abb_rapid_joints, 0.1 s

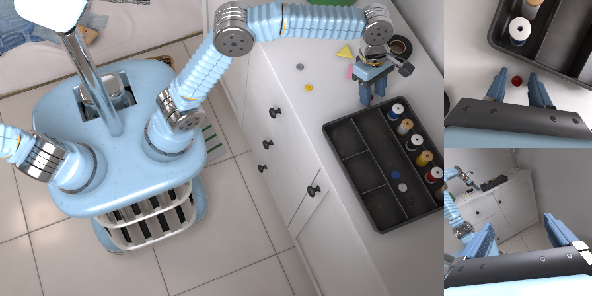R joints -34 -15 -58 97 46 91 90, 384 -313 127, 34 91 -23, 92 -37 -12, 94. L joints 97 1 32 73 8 76 125, 278 668 17, 35 8 -93, 23 -97 0, 40. Torso joints 252. Camera 690 81 1084, -36 14 -92, 37 93 0
T_ROB_R: MoveAbsJ [-33.8,-14.5,-58.0,96.8,45.7,90.6,90.0], vmax, fine, tool0;
T_ROB_R: g_MoveTo 94.0;
T_ROB_L: MoveAbsJ [97.0,0.9,32.3,72.8,8.3,75.7,124.8], vmax, fine, tool0;
T_ROB_L: g_MoveTo 40.1;
Set_torso [251.8];

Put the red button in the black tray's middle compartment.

T_ROB_L: MoveAbsJ [97.0,0.8,32.2,72.9,8.3,75.6,124.8], vmax, fine, tool0;
T_ROB_L: g_MoveTo 0.1;
